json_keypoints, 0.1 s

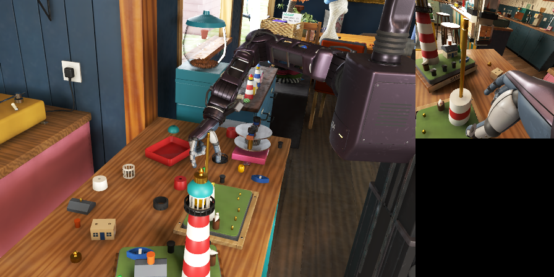R 437 -47 155, -22 41 -89, 88 47 0, 39, tips 12 4 104, 12 74 105, 6 36 62, -9 35 53, -18 33 48. Base. Camera 440 832 652, 0 -90 -44, -100 -2 5
{"arm": {"points": [463.5, -96.1, 261.3, 411.2, -60.8, 155.0, 463.3, -32.8, 155.1], "thumb": [12.3, 3.6, 104.5], "index": [12.0, 74.5, 105.4], "middle": [5.6, 36.4, 61.5], "ring": [-8.8, 34.6, 52.6], "little": [-18.1, 33.1, 48.0]}, "base": [0.0, 0.0, 0.000]}

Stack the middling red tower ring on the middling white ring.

{"arm": {"points": [450.6, -149.3, 286.3, 398.7, -111.9, 180.5, 452.2, -86.4, 179.9], "thumb": [12.3, 3.4, 104.5], "index": [12.1, 74.6, 105.4], "middle": [5.6, 36.6, 61.8], "ring": [-8.8, 34.4, 54.1], "little": [-17.6, 32.6, 49.4]}, "base": [-0.1, 0.2, 0.000]}
